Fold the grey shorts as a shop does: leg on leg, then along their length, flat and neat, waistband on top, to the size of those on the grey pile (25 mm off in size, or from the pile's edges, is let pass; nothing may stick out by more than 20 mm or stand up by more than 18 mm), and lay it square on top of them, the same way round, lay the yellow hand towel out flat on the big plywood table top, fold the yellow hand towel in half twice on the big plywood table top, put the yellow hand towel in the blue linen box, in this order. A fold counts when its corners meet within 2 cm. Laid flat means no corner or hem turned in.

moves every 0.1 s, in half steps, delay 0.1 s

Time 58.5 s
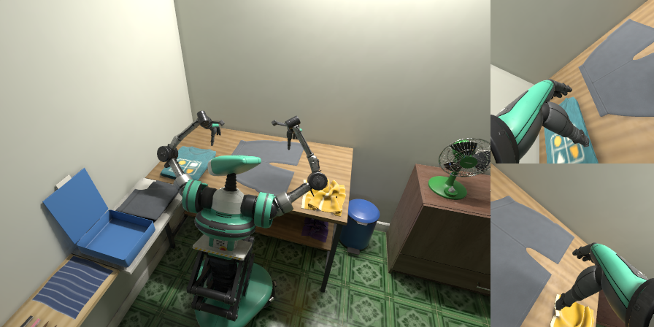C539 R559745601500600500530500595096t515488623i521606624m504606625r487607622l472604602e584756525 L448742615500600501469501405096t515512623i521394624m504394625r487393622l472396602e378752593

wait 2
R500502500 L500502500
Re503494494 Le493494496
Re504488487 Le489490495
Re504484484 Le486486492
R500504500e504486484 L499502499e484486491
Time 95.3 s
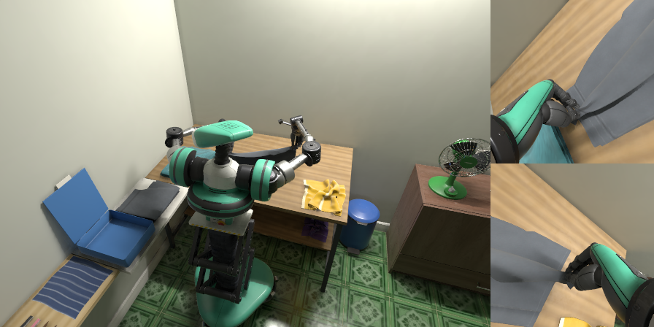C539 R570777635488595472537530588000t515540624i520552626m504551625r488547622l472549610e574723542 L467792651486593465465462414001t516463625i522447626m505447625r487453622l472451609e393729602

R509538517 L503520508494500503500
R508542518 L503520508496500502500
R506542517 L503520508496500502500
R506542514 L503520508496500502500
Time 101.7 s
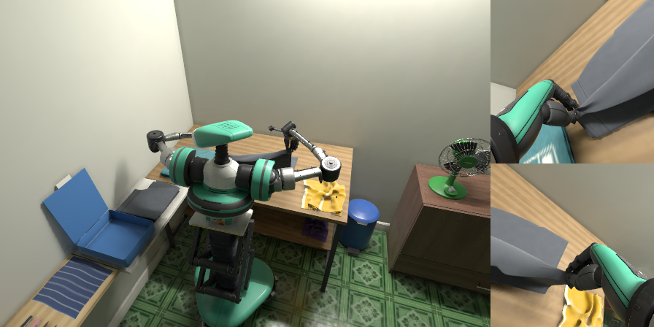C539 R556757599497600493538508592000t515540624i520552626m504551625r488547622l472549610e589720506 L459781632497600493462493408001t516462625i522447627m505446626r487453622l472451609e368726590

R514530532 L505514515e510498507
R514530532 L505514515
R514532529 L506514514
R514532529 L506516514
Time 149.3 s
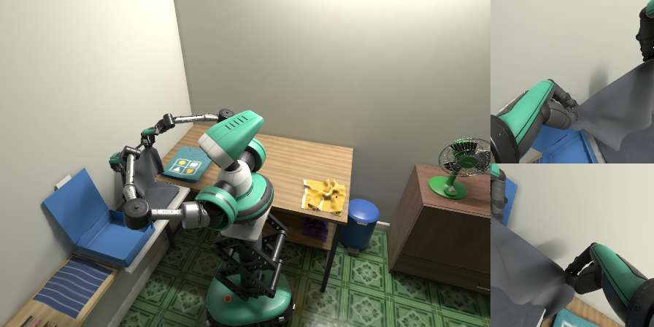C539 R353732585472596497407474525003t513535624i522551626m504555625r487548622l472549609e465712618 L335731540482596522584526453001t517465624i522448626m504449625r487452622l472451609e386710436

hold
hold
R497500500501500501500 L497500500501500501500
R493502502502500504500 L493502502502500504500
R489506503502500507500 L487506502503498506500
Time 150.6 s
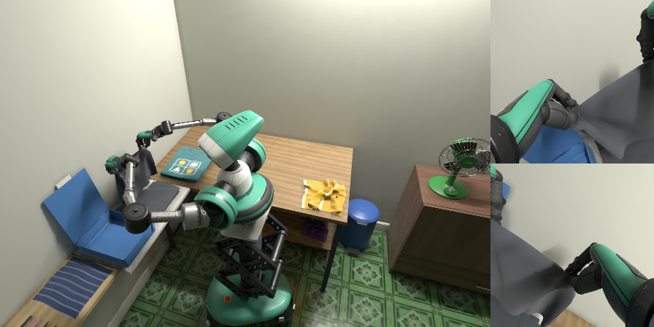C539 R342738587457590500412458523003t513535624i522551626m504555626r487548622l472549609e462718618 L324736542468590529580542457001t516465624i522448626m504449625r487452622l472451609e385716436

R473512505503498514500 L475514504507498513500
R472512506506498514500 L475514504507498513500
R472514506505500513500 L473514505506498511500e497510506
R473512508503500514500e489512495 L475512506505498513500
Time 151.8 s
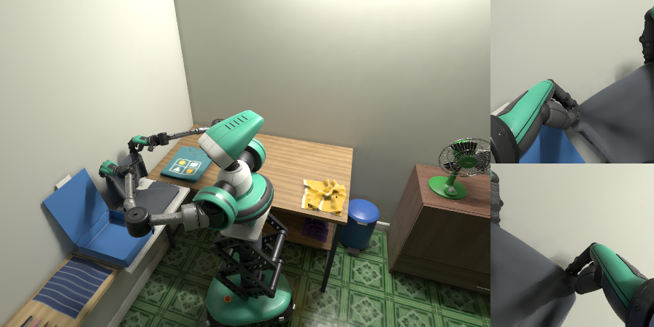C539 R327744590438578505424439519003t512535624i522551626m504555626r487548622l472549609e456725615 L311743545450579537571561465001t516465624i522448626m504449625r487452622l472451609e383724438

hold
hold
hold
hold
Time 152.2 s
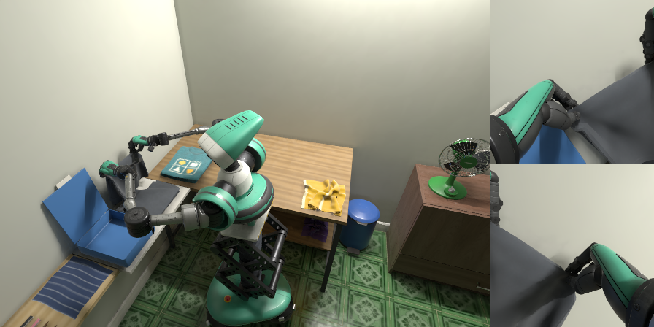C539 R328744590438578505424438519003t512535624i522551626m504555626r487548622l472549609e456726615 L311743545450578537571561465001t516465624i522448626m504449625r487452622l472451609e383724438

hold
hold
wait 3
R487506505 L486506503
R483520506499500501500 L482520505501498501500
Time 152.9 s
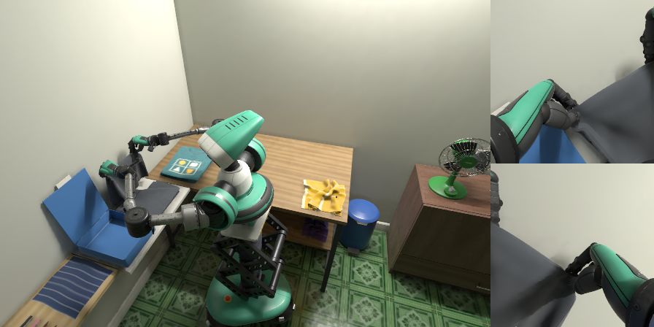C539 R327744591438578505424438519003t512535624i522551626m504555626r487548622l472549609e455726615 L311743545450578537571561465001t516465624i522448626m504449625r487452622l472451609e383724439

R520558491500500506500 L521558490503498506500
R570594473503500511500e555566530 L570592473505498510500
R599608462505500515500e573578533 L598608461506500514500e518570437
R605606459505498515500e574576523 L605608459506500514500e524568443
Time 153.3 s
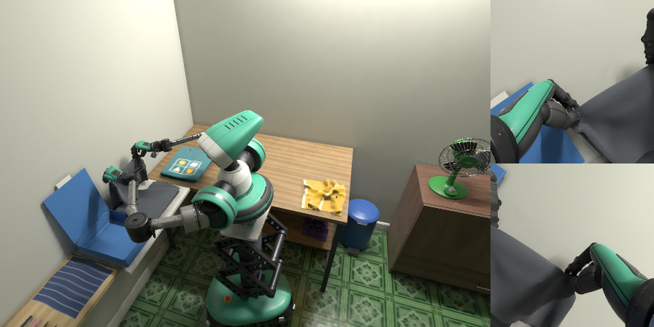C539 R334759588434575506427435519003t512535624i522551626m504555626r487548622l472549609e464738619 L318757542446575538568565467001t516465624i522448626m504449625r487452622l472451609e385735432

R601604461503498514500e570568514 L602606462506500514500e526564453
R595602464503500514500e564560505 L595604464507500513500e527562462
R590596464503500514500e555554500 L590598466507502513500e526558470
R584586467503500514500e549548497 L585588468507500513500e526552478
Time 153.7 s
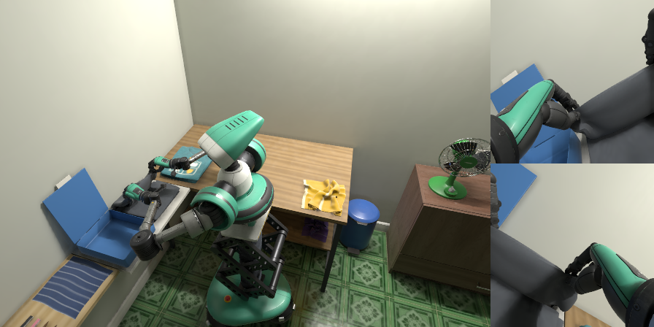C539 R353778581428569507433428517003t512535624i522551626m504555626r487548622l472549609e475748621 L336777536439568541562573470001t516465624i522448626m504449625r487452622l472451609e389745425

R577576468503498514500e541540495 L580576471506500511500
R570564473503498514500 L571564474505500513500
R559552476503500511500 L560552477506500511500
R549542480503500508500 L550542482505500510500
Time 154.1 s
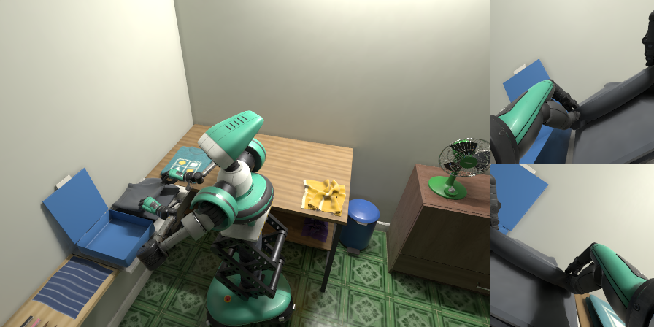C539 R371795575420560509442420515002t512536624i521551626m504555626r487548622l472549609e485758620 L354794529433560544554580474001t516464624i522448626m504449625r487452622l472451609e395757421

R539530485503500508500 L539530485503500506500
R532520486 L532522486502502504500
R522512491500500503500 L522512491
R514506494 L514506494
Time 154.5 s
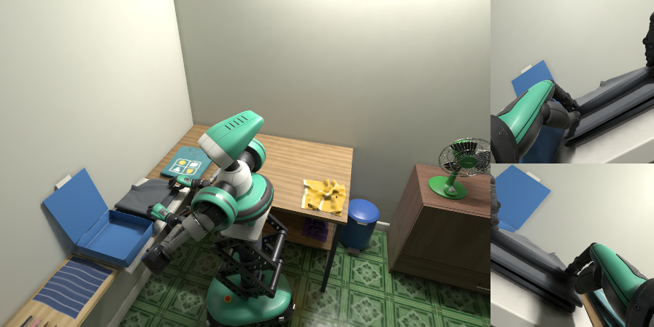C539 R378801572418556510446417514002t512536624i522551626m504555626r487548622l472549609e488761619 L361800526430555546550583475001t516464624i522448626m504449626r487452622l472451609e398761420

R507504498 L508504497
hold
Lr501502499
R501500499
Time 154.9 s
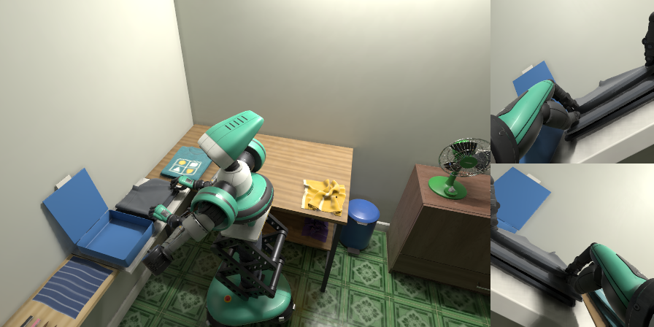C539 R379801571417555510446417514002t512536624i522551626m504555626r487548622l472549609e488761619 L363800526430555546550583475001t516464624i522448626m504449626r487451623l472451609e398761420

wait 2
R501498499501498499500t507534485 L501498499t503465483
R501494499t506527489i498483492m501493496r500503500l499504500 L500494500t502472488i497517492m500506496r500498500l499496501e496492502
R500492500t504509497i499501499m501503498r500511501l499510501 L500492500t500491496i499501498m500495499r500490500l498487501
R499490501t503492500i500513499m500511499r500514500l500520500 L500492500t499507500i499487500m500485500r500482499l499480501
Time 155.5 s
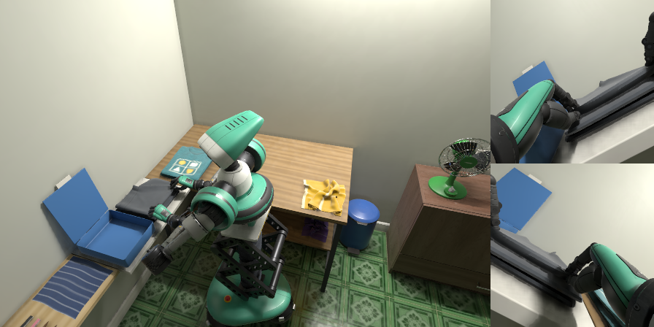C539 R379801571418556510446417513004t512537624i520554626m504557626r487552622l471553610e489761619 L363799526430555546550583475002t517464624i523448626m504446625r487448622l471446610e398760420

R499490501t503488501i501515500m500511500r500517500l501514500 L497492500t498511500i499488499m500485500l500486500
R497490500t502486501i500515499m500510500r500511499 L497490500t499514501i498484499m500487500r500490499l501494499
Rt500493500i500507499m500504500r500507500l501505499 L497492500t499507501i499492500m500495500r500495500l501496499
R500496500t500498500i500501499m500501500 Lt500502500m500499500r500498500
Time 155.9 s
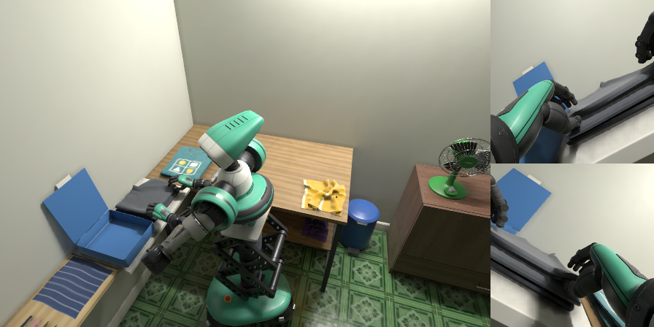C539 R379799571418556510446417513030t515524624i521570625m504569625r487568622l472568609e489760619 L362798526431556546550583475030t515476624i521431625m504430625r487432621l472432610e398759419

Rt500501500m500499500r500501500l500503500 L500498500i500501500m500501500
Lt500499500i500501500m500501500
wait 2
R506500497 L506498497
R514500494 L514498494
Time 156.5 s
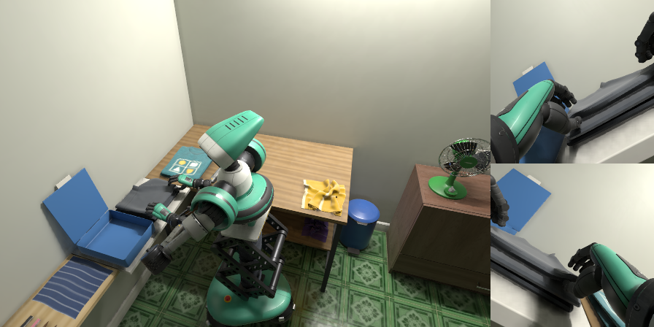C539 R379799571418556510446417513029t515525624i521569625m504569625r487569622l472571609e489760619 L362798526431556546550583475028t515475625i521432625m504431625r487431621l472429609e398759419

R521500492 L522500491
R527498489500502500500 L528500491
R535494486e511492505 L535494486500500497500
R539488485500500497500 L539486485
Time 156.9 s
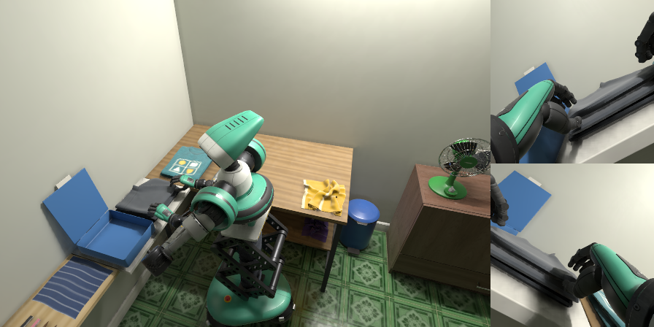C539 R384799569418556510446417514029t515525624i521569625m504569625r487569622l472571609e491759620 L367798524431556546550583475028t515475625i521432625m504431625r487431621l472429609e399760417

R527478489498500493500 L528478491497500494500
R511468494497500492500 L513468495496500493500e495480490
R500458500497500492500 L500456500495500490500
R494452503497500489500 L493450502495500490500
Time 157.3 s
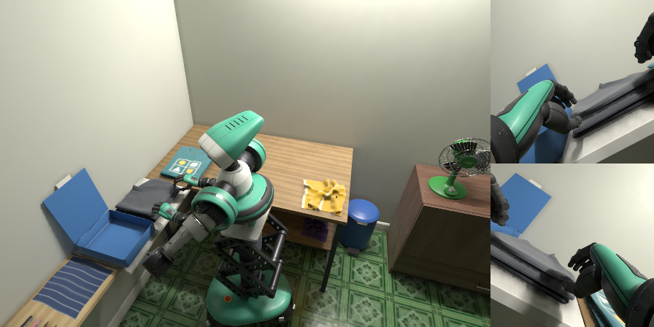C539 R389794568420560509442420515028t515525624i521569625m504569625r487569622l472571609e494755622 L372792522433560544554580474028t515475625i521432625m504431625r487431621l472429609e399756414

R493450502497500486500 L492450503494500489500
R490452502497500486500 L490454505493500487500
R486456506495500485500 L486456506493500485500
R480460509495500482500 L479458508491500483500
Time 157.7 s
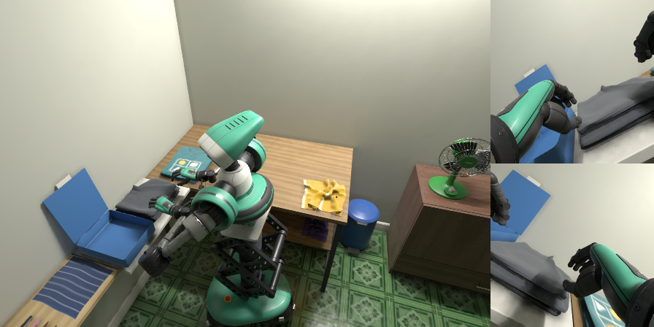C539 R388785568426566508435426516028t515525624i521569625m504569625r487569622l472571609e494751623 L371784523438566542560574471028t515475625i521432625m504431625r487431621l472429609e398752413

R472462509494500480500 L472462512491500480500e485464505
R466464512494502480500 L468464514491500480500e482462510
R465466514495500479500 L465466514490500482500
R465470514495500479500 L465470514490500482500
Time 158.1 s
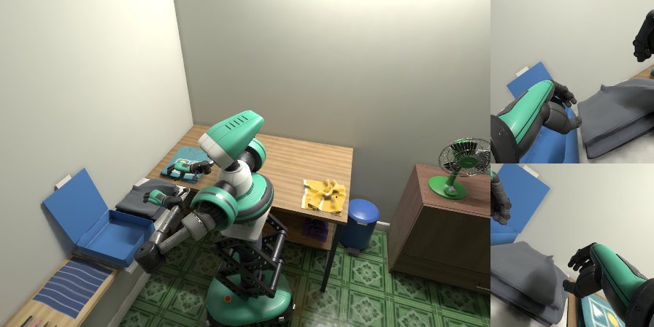C539 R381777570437578505424438520028t515525624i521569625m504569625r487569622l472571609e490745625 L365775525449578537570562466028t515475625i521432625m504431625r487431621l472429609e394744414

R468472514494500480500e470474502 L466474512491500480500
R469478512494500480500e469474501 L471478511492500482500
R472482512495500479500 L471480511492500482500
R473482511495500479500 L471482511491500480500
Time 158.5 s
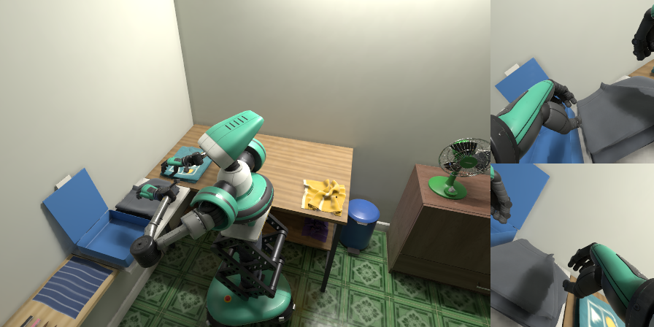C539 R375772573450586502416450521028t515525624i521569625m504569625r487569622l472571609e483740625 L358770527460586531578549462028t515475625i521432625m504431625r487431621l472429609e392739417

R473482511494500480500 L473484511490500482500
R472484509494500480500 L473484511490500482500
R473488511494502480500 L472486509491500480500
R475488509494500480500 L475488509492500482500
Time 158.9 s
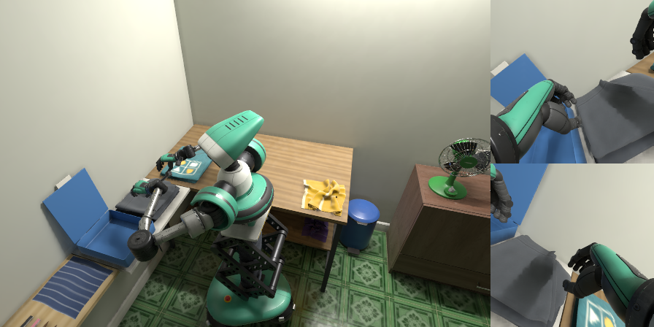C539 R370769575462592499410463523028t515525624i521569625m504569625r487569622l472571609e478738624 L354768529472592525583537459028t515475625i521432625m504431625r487431621l472429609e389736420

R479492508495500482500 L478492509493500485500
R482494508497500486500 L482494508493500487500
R486496506498500490500 L487496505495500490500
R492498503498500493500 L492498503497500494500
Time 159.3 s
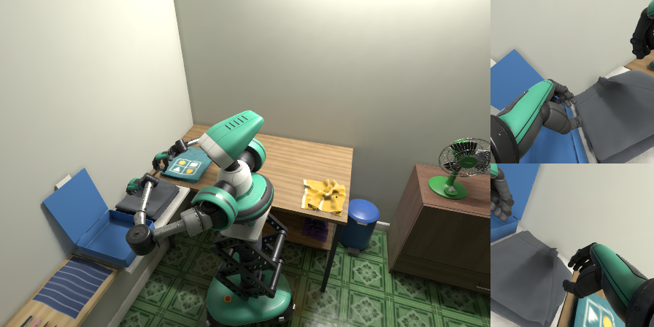C539 R365767576475597496406477524028t515525624i521569625m504569625r487569622l472571609e471735622 L349766531484597520587523457028t515475625i521432625m504431625r487431621l472429609e387733425

R496498502
L499498501499500499500
R501498499500500500500 L500498500
hold
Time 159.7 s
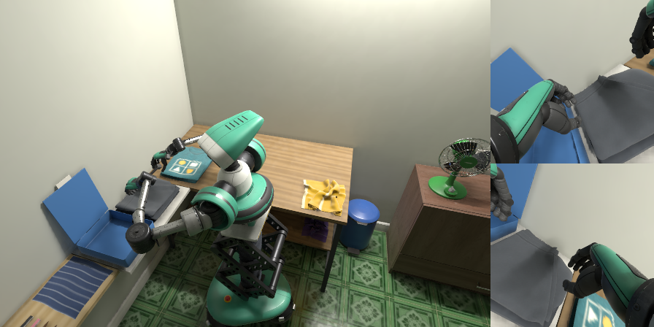C539 R365767577477597495405479524028t515525624i521569625m504569625r487569622l472571609e470735622 L348766531487597518588520457028t515475625i521432625m504431625r487431621l472429609e387733426

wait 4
L500500500
hold
hold
R493500499t500505500i500497500m500495500r500495500l500495500 L503502500t500495500i500505500m500505500r500505500l500505500
R487500496 L503502500499498499500
